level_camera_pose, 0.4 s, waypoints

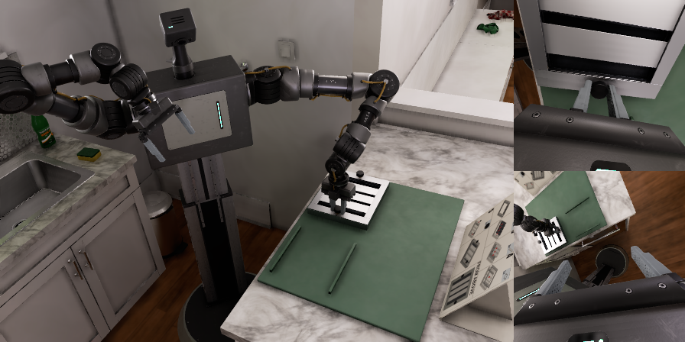R -293 674 1076, 42 90 -10, -63 22 -74, 110. L 186 1124 1258, 0 100 0, 82 0 -57, 29. Base. Camera 1184, -6 59 80, 100 10 0
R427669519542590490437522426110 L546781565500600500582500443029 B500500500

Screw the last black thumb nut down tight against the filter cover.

L546781565500600500504500400000
